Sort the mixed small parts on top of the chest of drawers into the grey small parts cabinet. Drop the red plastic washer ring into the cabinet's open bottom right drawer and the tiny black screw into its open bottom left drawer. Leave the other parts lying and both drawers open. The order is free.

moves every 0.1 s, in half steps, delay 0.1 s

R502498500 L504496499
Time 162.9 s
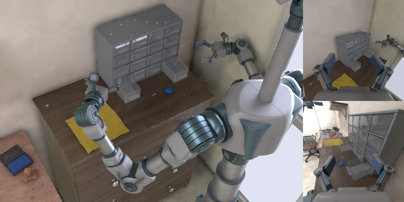C548 R577802601401507484484492598096e656817537 L473755505523507597597502477096e503815430

B500504500
B500515500
R501496496 L499498496 B500529500
B500542500
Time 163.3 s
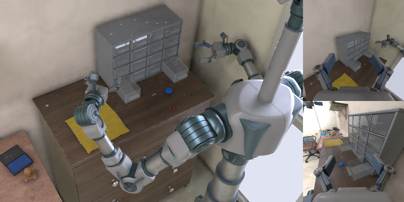C548 R575803600401507484484492598096e651817534 L471754504523508597597503477096e498815427

R480492484 B500553500
B500560500
B500562500
B500560500
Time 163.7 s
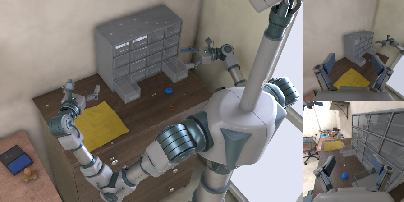C548 R550802585402508484484492598096e630818520 L446755489523507597597502477096e477815414

B500554500
B500544501
B500533501
B500520500
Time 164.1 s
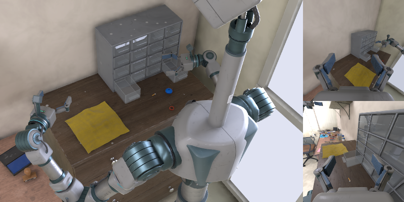C548 R531802573402508484484492598096e613817510 L427756477523506597597501477096e459815404

hold
hold
hold
hold
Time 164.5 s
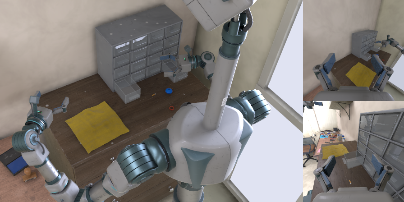C548 R533803575401507484484492598096e612817510 L429755478523507597597502477096e458815404

hold
hold
hold
hold
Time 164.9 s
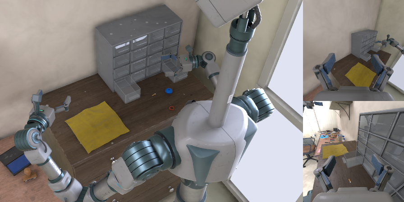C548 R532802574402507484484492598096e611817509 L428755478523507597597502477096e458815403

hold
hold
R510506491499504496460 L506496501 B500500500
R514516482495508489460
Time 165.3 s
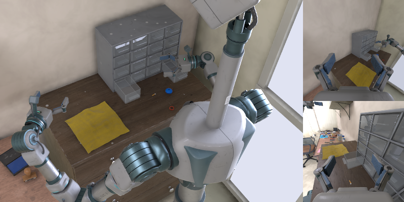C548 R532803573401509485485492599094e612818508 L427755477523507597597502477096e458815403

R517522476494514483460
R519524469495518479460
R523524466492520475477
R523522466492522473500
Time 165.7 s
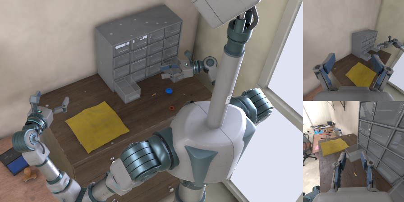C548 R535809567403524497496499600040e620821500 L427755477523507597597502477096e458815403

R523522468492522473500
R521524468491522471500
R520522471489522472500
R520522471491522471500
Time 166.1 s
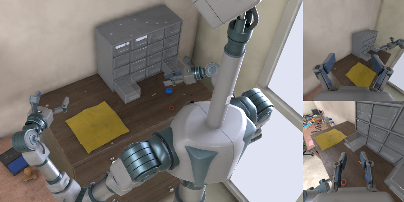C548 R539814560411544510514504599040e628822494 L427755477523507597597502477096e458815403

R522524470491524471500
R520524471491524471500
R518526471489522472500e488510482
R518528473491522471500e461518474
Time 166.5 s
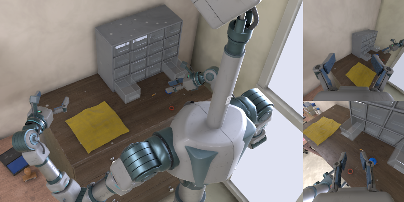C548 R544820554425563521532506595040e629824489 L428755477523507597597502477096e458815403

R516532474491522471500e450522469
R515534474491522471500e448520471
R512536479492520473500e448516471
R510536483492518475500e446514471
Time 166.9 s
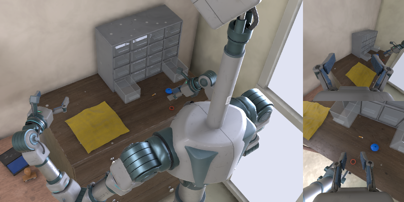C548 R546827549444578528548503588040e619828482 L427755477523507597597502477096e458815403

R506536488493516479500e447512473
R503534493494512483500e451510476
R500530498495508489500e463506480
R498524499499504494500e473504482
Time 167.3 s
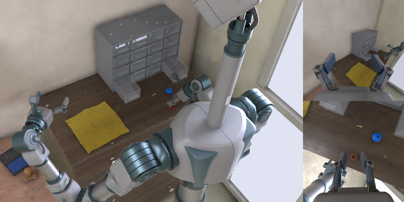C548 R547835548456585529556501583040e610830476 L427755477523507597597502477096e458815403

R500514500500502498500e478502485
Re479502488
hold
hold
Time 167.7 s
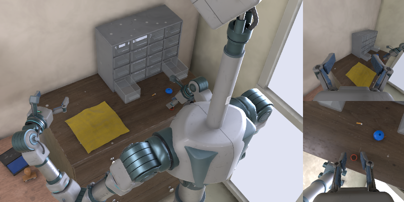C548 R546837548457586529557500582040e606830474 L427755477523507597597502477096e458815403

hold
hold
hold
R506496499
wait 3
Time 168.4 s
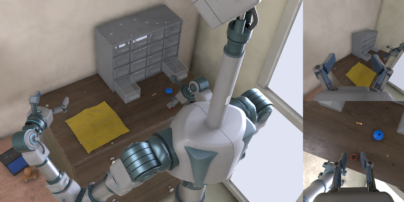C548 R547837548458586529557500582040e606830474 L427755477523507597597502477096e458815403

R504510499e485500487
R504524499e473502471
R503526497e475502471
R503522497e481500478
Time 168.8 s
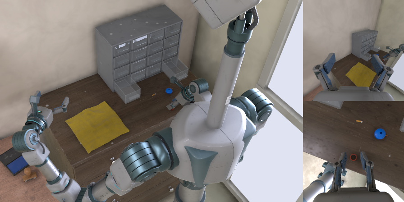C548 R547841548457586529557500582040e602831469 L427755477523507597597502477096e458815403

R504518499500500498500e484500483
R504512499e483498488 L504496499
R502504500
hold
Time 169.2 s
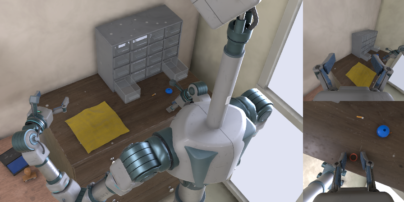C548 R547844547458586529557500582040e599830466 L427755477523507597597502477096e458815403

hold
hold
R502498500500500500490
R502498500500500500490
R502498500500502500490
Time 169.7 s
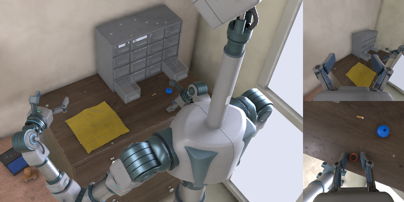C548 R547844547458586529557500582030e599830466 L427755477523507597597502477096e458815403

R504498501500502500490
hold
hold
hold
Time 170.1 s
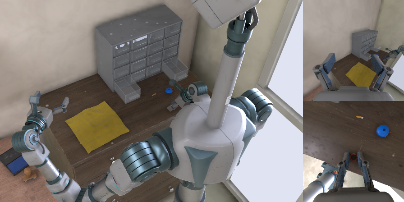C548 R547844548458586529558500582022e599830466 L427755477523507597597502477096e458815403

R502498500500500500496
hold
hold
R503484505
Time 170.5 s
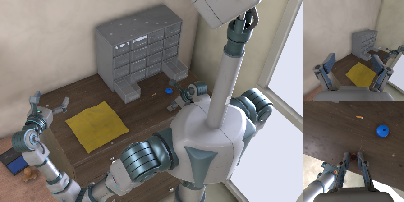C548 R547844548459586529558500582022e599830466 L427755477523507597597502477096e458815403

R505468513
R509456531502504501500
R511450549503508503500
R515448566503514503500
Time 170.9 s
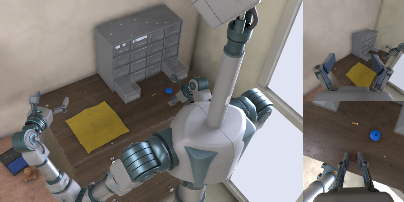C548 R548836554458585531560500580022e596830474 L427755477523507597597502477096e458815403

R518446580505520503500e479486570
R518448588505524505500e464480566
R519452590505526505500e448474557
R519458592507526504500e440470551
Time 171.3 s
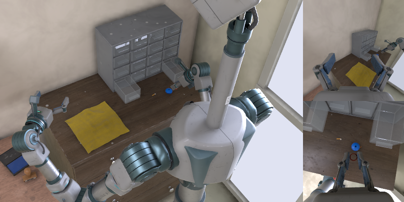C548 R551825572462583540572500569022e589825488 L427755477523507597597502477096e458815403

R520464594507526504500e444466552
R518472594507524504500e459466555
R516482595507522503500e458462551
R512504586505520503500e468470538
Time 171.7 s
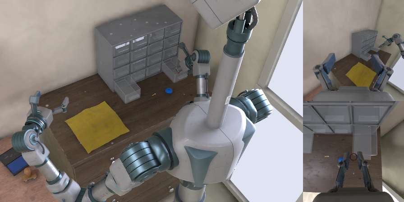C548 R555820593467580549583500556022e579818499 L427755477523507597597502477096e458815403

R506524569505516503500
R501544549504510501500
R497554533
R495556522
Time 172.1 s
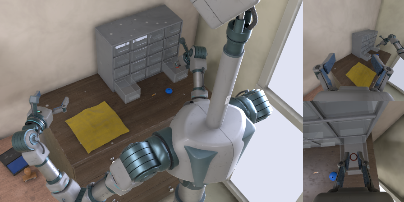C548 R555828605470579553587500549022e577815503 L427755477523507597597502477096e458815403

R495550513
R497538507
R499526502
R500512500
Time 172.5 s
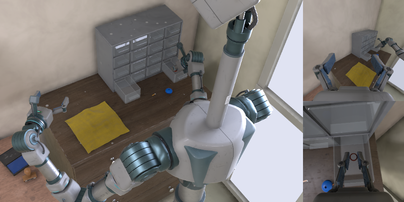C548 R553837608470579553587500549022e578816503 L427755477523507597597502477096e458815403

hold
hold
R502498500500500500510
R502498500500500500506
hold
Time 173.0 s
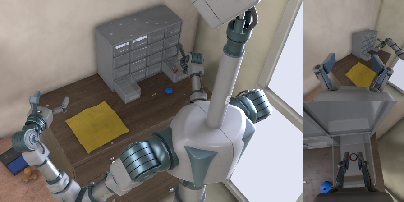C548 R553838608470579553587500549025e578816502 L427755477523507597597502477096e458815403

hold
hold
hold
R507480494500500500486
R510460490
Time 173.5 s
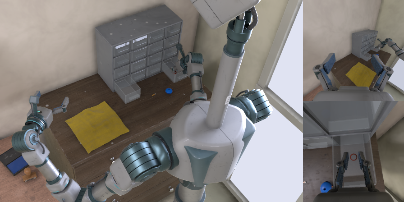C548 R553837608470579553587500549026e578816502 L427755477523507597597502477096e458815403

R510442481e499496504
R510430473e499496502
R507430459500494498500
R502440448499486496500
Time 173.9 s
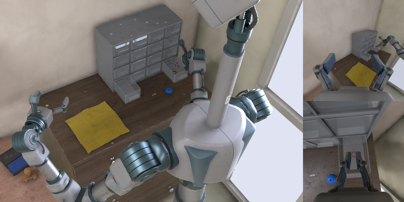C548 R555825603470579554587499550014e577816502 L427755477523507597597502477096e458815403

R497458443500476492500
R493474444499468488500
R492488448499464486500
R491492453499464486500
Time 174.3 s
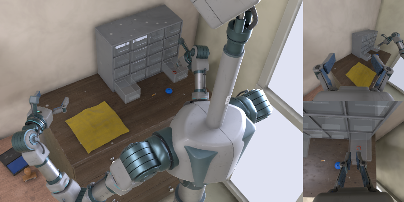C548 R554817591466581548576493565014e578817500 L427755477523507597597502477096e458815403

R494496454499464486500
R494498456499464486500e521508503
R493500459499464486500e522506505
R493500459499464486500e520504506
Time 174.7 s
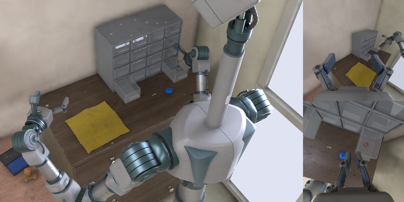C548 R551816582464585539556486582014e583819499 L427755477523507597597502477096e458815403

R493500461499466486500
R493502463499466488500
R493502463499464488500
R493502463499464488500e523500509
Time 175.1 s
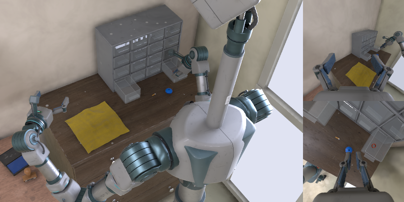C548 R549817574464589529531482593014e586820500 L427755477523507597597502477096e458815403

R494502464499466486500e555498526
R494502466499466486500e579494539
R496504464499466488500e579490539
R496506464499466488500e566486536
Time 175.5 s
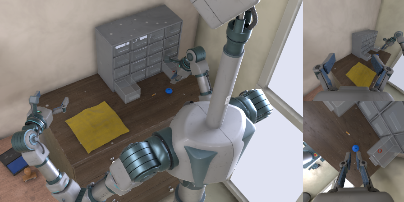C548 R547818566468592520504480598014e600819506 L427755477523507597597502477096e458815403

R496506464499466488500e551482533
R494506464499464488500e542480531
R494506464499464488500e534478531
R494506464497466488500e527478529
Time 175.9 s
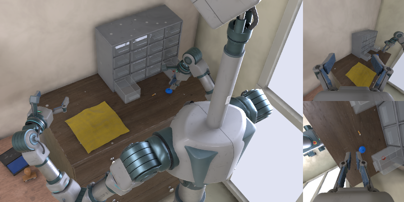C548 R545820558473595512477481595014e610815512 L427755477523507597597502477096e458815403

R494508464497466488500e521478528
R494510464499466488500e516478525
R494510464499466488500e512480524
R494510464499466488500e507480523
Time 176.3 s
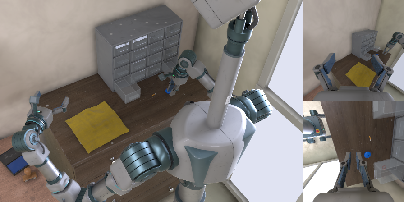C548 R543822551480598506452485586014e614811517 L427755477523507597597502477096e458815403

R493514463499466486500e503482520
R493516463499466488500e500484518
R493520461499466488500e501482520
R493522463499466488500e501478522
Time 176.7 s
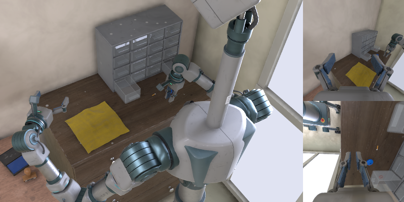C548 R541826543489599502430491571014e615807522 L427755477523507597597502477096e458815403

R494524466499470488500e501478522
R496526472500474490500e501478520
R497526478498478492500e501480520
R498524484499484494500e502480518
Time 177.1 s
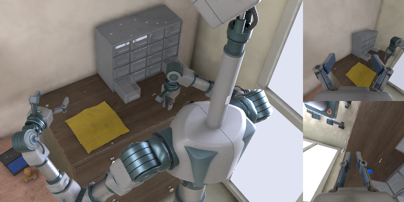C548 R539832536498600500416498554014e615803526 L427755477523507597597502477096e458815403

R502524489500490498500e505486511
R501520496e506490507
R503512497e504492507
R504502499e502490508
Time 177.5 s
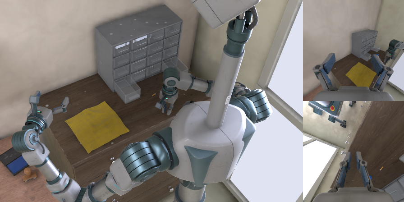C548 R539838534500600500413500549014e617800528 L427755477523507597597502477096e458815403

Re499492506
R502498500500500500500
hold
hold
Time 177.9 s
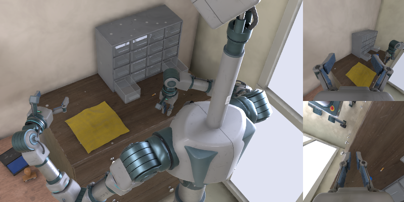C548 R539838534500600500413500549014e617799529 L427755477523507597597502477096e458815403

R501508498
R500518498
R500522500
R500520500
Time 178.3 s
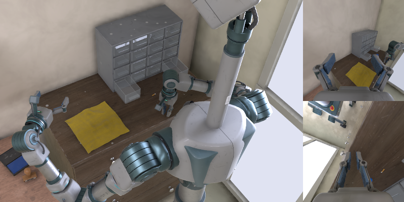C548 R539841534500600500413500549014e617800528 L427755477523507597597502477096e458815403

R500518500500500498500
R502514500
R502510500
R504506499
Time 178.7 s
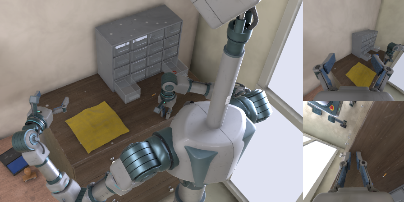C548 R538845534501600500413501549014e616801527 L427755477523507597597502477096e458815403

R504504499
hold
hold
R504504499500500500493
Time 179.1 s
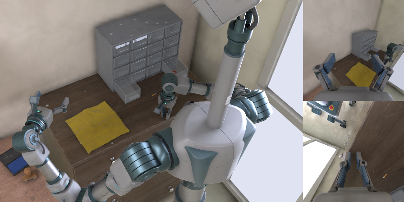C548 R538845534501600500413501549014e617801527 L427755477523507597597502477096e458815403

hold
hold
hold
hold
hold
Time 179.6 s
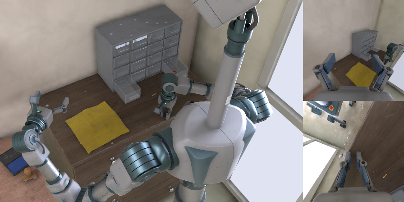C548 R538845534500600500413501549014e617801527 L427755477523507597597502477096e458815403

hold
R504502499
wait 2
R504502499500500500495
hold
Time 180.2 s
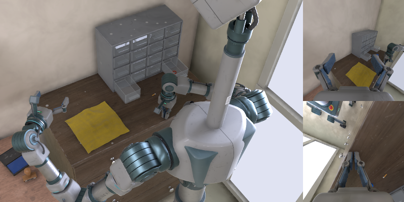C548 R538845534500600500413501549004e617802527 L427755477523507597597502477096e458815403

hold
hold
hold
hold
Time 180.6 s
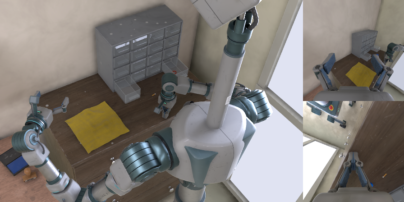C548 R538845534500600500413500549000e617801527 L427755477523507597597502477096e458815403

hold
hold
hold
hold
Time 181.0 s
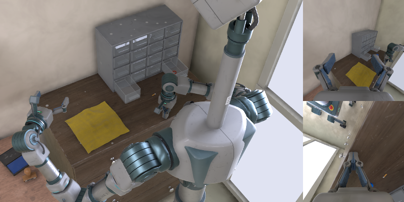C548 R538845534501600500413501549000e617801527 L427755477523507597597502477096e458815403

hold
hold
hold
R502488500500500500514
